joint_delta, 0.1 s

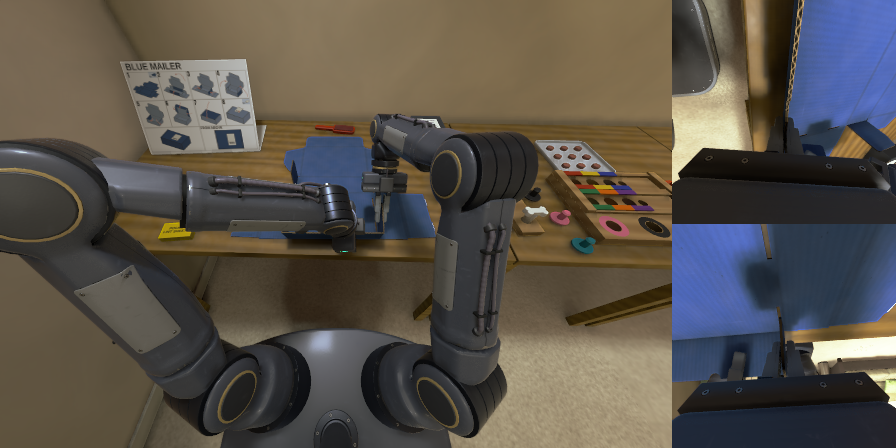R joints -28 44 -25 72 4 104 11, 430 -124 59, -57 1 -82, -2 -100 0, 8. L joints -20 24 31 116 -51 44 168, 380 -41 44, 37 -21 -91, 93 -1 38, 2. Torso joints 296. Base. Head 0 53. Camera 46 0 541, 60 0 -80, 0 -100 0

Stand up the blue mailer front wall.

R503468500492512501504540 L537521523458571535422498 B500500500
